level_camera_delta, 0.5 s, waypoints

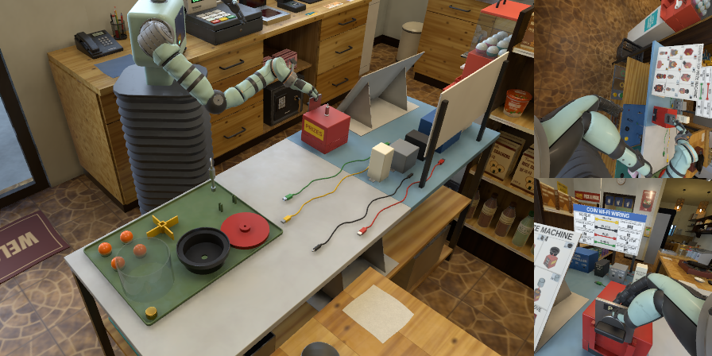R 201 881 1664, 53 80 29, 62 -13 -78, 0, tips 13 33 103, 20 45 105, 6 45 106. L -121 689 2120, 34 8 -94, -39 -89 -22, 81, tips 13 10 103, 18 -89 104, 3 -90 105. Base. Camera 1063, 0 62 79, 100 -1 0

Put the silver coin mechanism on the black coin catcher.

R496508501501508499500t503520491i498491496m498488493 L500500500500500500500m500500500 B500500500
